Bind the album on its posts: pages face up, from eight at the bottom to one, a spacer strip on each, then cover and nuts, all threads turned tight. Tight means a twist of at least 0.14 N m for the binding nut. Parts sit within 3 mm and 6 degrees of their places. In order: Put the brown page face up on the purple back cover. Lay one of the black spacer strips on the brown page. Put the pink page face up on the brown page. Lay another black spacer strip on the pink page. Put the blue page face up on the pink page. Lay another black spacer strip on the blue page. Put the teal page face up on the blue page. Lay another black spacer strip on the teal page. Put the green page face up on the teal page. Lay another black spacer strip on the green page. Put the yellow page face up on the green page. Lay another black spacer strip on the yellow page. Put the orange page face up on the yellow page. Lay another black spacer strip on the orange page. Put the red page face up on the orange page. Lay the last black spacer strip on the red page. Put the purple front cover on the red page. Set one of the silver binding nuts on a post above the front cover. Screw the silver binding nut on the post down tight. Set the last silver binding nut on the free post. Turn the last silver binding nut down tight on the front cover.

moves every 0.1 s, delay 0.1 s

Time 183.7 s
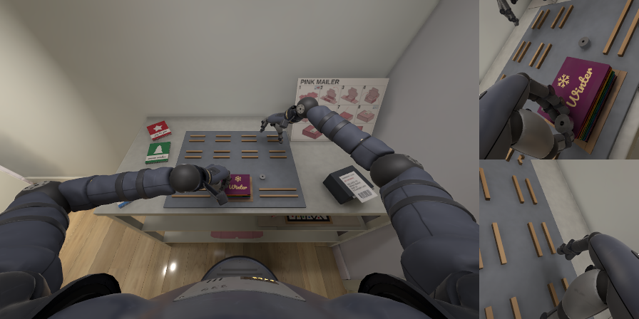C552 R540635387499600501429499571096t515491624i524602626m506602625r490540566l479539559e597586302 L486639320499600500436499424019t516470624i524436626m506436625r490460558l479460553e392592286 E500552

L500500499499544499500r500499499
L501500500499541499500m500504499l500499499
L501500500500540499500r500499499l500499499
L500500500500540500500
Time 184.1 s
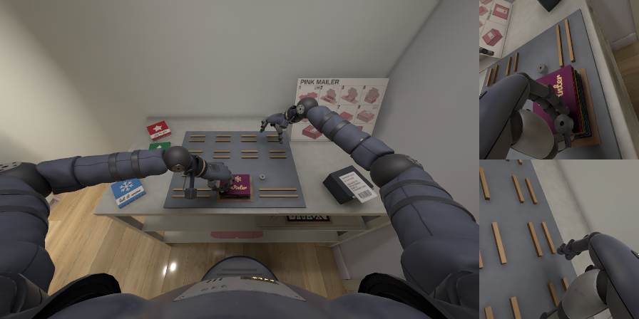C552 R540636387499600501429499571096t515491624i524602626m506602625r490540566l479539559e597586302 L486639320499600500402499478019t516471624i523437625m506437625r490459557l478459552e388578289 E500552

L501500500500543500500
L501500500500546500500m500503499r499499499
L501500500499548499500
L501500499499551500500
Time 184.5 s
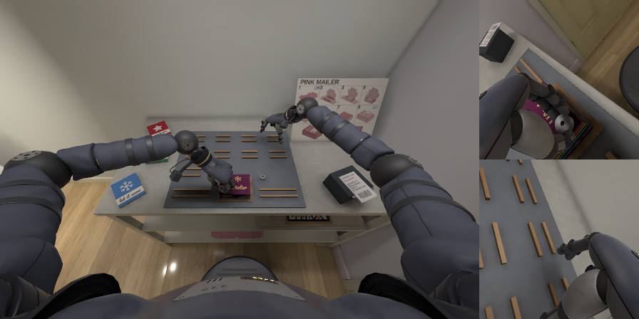C552 R540636387499600501429499571096t515491624i524602626m506602625r490540566l479539559e597586302 L486639321500600501409499540019t517471624i524437625m506437625r490458556l478459551e395577296 E500552

L501500499500554500500e541501526
L501500499500555500500t498490498r500499500
L501500499500555501500e545491524
L501500499500554501500e545486522
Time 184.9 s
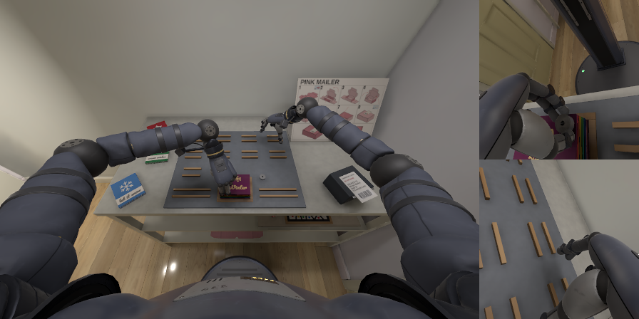C552 R540636387499600501429499571096t515491624i524602626m506602625r490540566l479539559e597586302 L486639320501600500464500593019t516471624i524437625m506437625r490457556l478459551e411578306 E500552

L501500500500554501500
L501500500500554501500e539490513
L501500499501554501500e536481512
L500500499501553501500e529480509
